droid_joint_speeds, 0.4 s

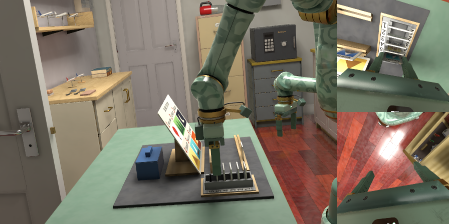R joints 10 -2 -15 91 40 -120 55, 384 -149 769, 0 0 -100, 0 100 0, 110. L joints 17 111 -76 104 119 -31 30, 169 604 908, 2 -1 -100, -64 77 -2, 49. Torso joints 400. Base. Camera -423 1314 1271, 71 -67 -22, -70 -70 -11

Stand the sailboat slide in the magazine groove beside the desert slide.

[0.00, 0.00, 0.00, 0.00, 0.00, 0.00, 0.00, 0.00, -0.12, -0.06, 0.10, -0.01, -0.21, 0.00, 0.24, 0.58, 0.000, 0.000, 0.000, 0.000]
